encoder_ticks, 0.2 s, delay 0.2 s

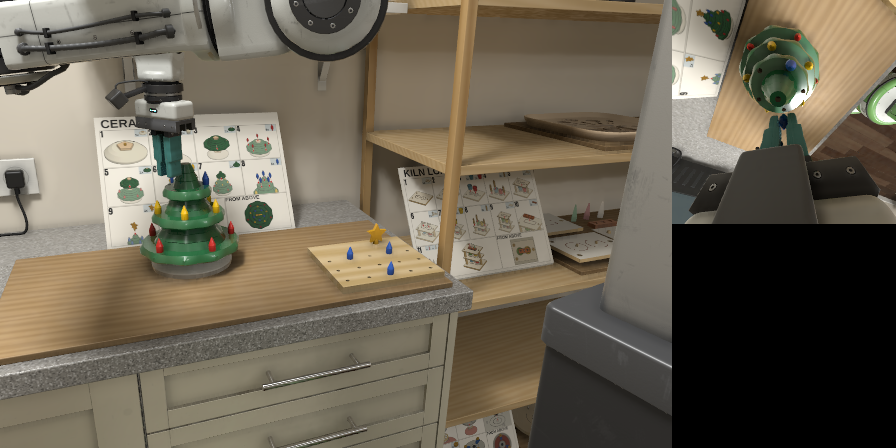R joints -56 83 90 96 -83 -91 20, 802 50 214, 0 0 -100, -86 -50 0, 12. Torso joints 593. Base. Camera -157 291 450, 80 -50 -34, -52 -85 2
1413,2989,3070,3142,1107,1014,2270,12,593,0,0,2048

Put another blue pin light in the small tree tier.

1415,2984,3073,3141,1114,1017,2269,10,593,0,0,2048
